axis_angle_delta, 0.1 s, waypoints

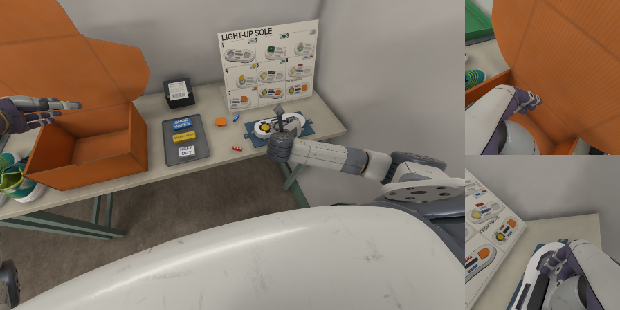R 512 -335 48, 81 -1 -59, 0 -100 2, 36, tips 15 11 124, 15 79 125, 6 45 63, -10 42 56, -22 41 51. L 559 307 260, 56 -62 -55, -59 -76 26, 96, tips 15 12 123, 21 -106 124, 4 -106 125, -13 -107 122, -28 -104 102. Base. Camera 116 -19 565, 50 -14 -86, -27 -96 0

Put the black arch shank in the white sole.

right position: 0.0 0.0 0.2; rotation: 0.04 -0.39 0.92 0.2; gripper: 2.1; thumb: 0.0 1.3 -0.1; index: 0.1 -1.2 -0.2; middle: 0.0 0.0 0.0; ring: 0.0 0.0 0.0; little: 0.1 -0.1 0.1
left position: 0.0 0.0 0.0; rotation: 0.59 0.79 0.13 0.3
base: 0.0 -0.1 0.0
